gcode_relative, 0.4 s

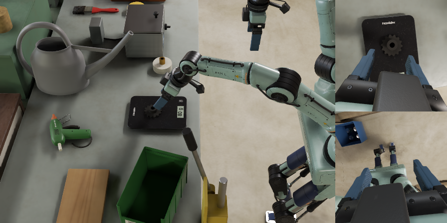R 275 -113 298, 0 0 -100, 0 -100 0, 94. L 591 -6 104, 47 -14 -87, -29 -96 0, 70. Camera 499 1141 1262, 4 -68 -73, -100 -4 -2

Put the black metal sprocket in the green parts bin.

T2 G91 G1 X9.0 Y-4.1 Z-15.2 A-0.2 B0.0 C-0.3 S70.0
